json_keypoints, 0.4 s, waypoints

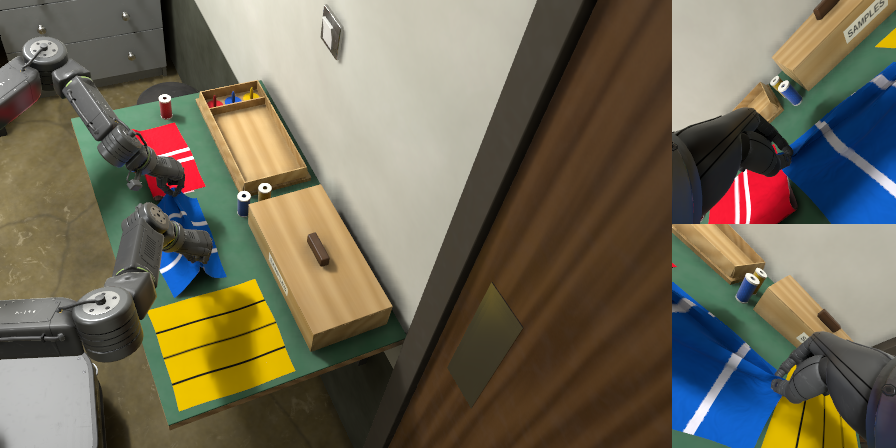R 533 -7 75, 2 0 -100, 99 14 2, 0, tips 13 31 103, 15 43 104, 6 38 53, -8 36 47, -18 35 43. L 506 191 75, 2 0 -100, -99 -14 -2, 0, tips 8 -36 102, 15 -42 104, 5 -38 53, -9 -36 47, -18 -35 43. Base. Camera 455 -907 1335, 25 58 -78, 96 -27 11
{"right": {"points": [531.0, -7.1, 194.8, 523.2, -8.2, 74.7, 543.0, -5.4, 75.0], "thumb": [13.2, 30.8, 103.4], "index": [15.0, 42.9, 103.9], "middle": [5.6, 37.9, 52.9], "ring": [-8.2, 35.7, 46.6], "little": [-18.2, 35.1, 42.5]}, "left": {"points": [503.8, 190.7, 194.8, 495.8, 189.3, 74.7, 515.6, 192.2, 75.0], "thumb": [7.7, -36.1, 102.3], "index": [14.6, -42.4, 103.6], "middle": [5.4, -37.6, 52.7], "ring": [-8.8, -35.8, 47.2], "little": [-18.2, -35.2, 42.6]}, "base": [0.0, 0.0, 0.000]}

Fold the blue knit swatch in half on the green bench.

{"right": {"points": [576.7, -1.0, 276.9, 576.8, -0.8, 156.5, 596.5, 2.0, 158.1], "thumb": [13.9, 41.9, 99.3], "index": [15.3, 34.7, 100.6], "middle": [5.5, 37.6, 52.9], "ring": [-8.3, 35.9, 46.3], "little": [-17.7, 34.3, 43.1]}, "left": {"points": [548.9, 197.0, 276.8, 549.1, 197.0, 156.4, 568.8, 199.8, 158.1], "thumb": [13.7, -44.3, 99.3], "index": [15.6, -34.4, 100.6], "middle": [5.3, -37.7, 52.7], "ring": [-8.9, -35.9, 47.0], "little": [-17.9, -35.3, 42.6]}}
